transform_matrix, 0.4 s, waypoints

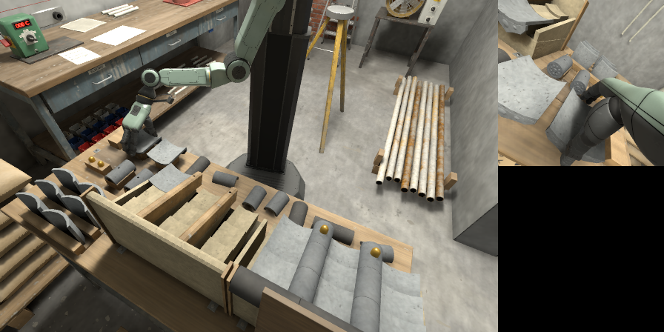R 436 -467 51, 8 -3 -100, 96 -26 9, 115, tips 19 -14 147, 31 125 149, 8 126 150, -13 49 79. Base. Camera 1148 126 788, -68 -13 -72, -22 97 3
matrix: 0.258 0.963 0.084 0.436 0.966 -0.257 -0.025 -0.467 -0.003 0.088 -0.996 0.051; gripper: 0.115; thumb: 0.019 -0.014 0.147; index: 0.031 0.125 0.149; middle: 0.008 0.126 0.150; ring: -0.013 0.049 0.079
base: 0.000 0.000 0.000

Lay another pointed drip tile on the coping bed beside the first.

matrix: 0.259 0.962 0.086 0.436 0.966 -0.258 -0.020 -0.467 0.003 0.088 -0.996 0.049; gripper: 0.110; thumb: 0.019 -0.011 0.148; index: 0.031 0.118 0.150; middle: 0.008 0.118 0.150; ring: -0.014 0.048 0.079
